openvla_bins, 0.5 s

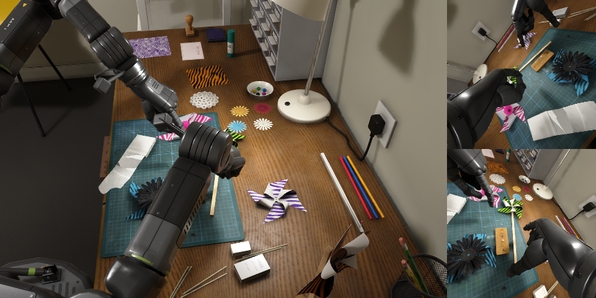R -31 62 845, -23 66 72, 52 -54 66, 72, tips 15 -12 123, 15 106 124, 6 44 74, -10 39 65, -22 39 59. L -153 -46 957, -6 72 69, -97 -19 11, 0, tips 33 -78 94, 29 -110 121, 5 -41 64, -10 -38 59, -22 -38 55. Camera 1454, 0 -74 -68

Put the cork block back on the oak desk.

118 111 137 102 174 133 106 128 146 129 128 111 129 128 128 128 128 128 128 128 128 128 139 100 152 128 129 127 0 128 128 128 128 128 128 128 128 128 128 128 128 128 128 128
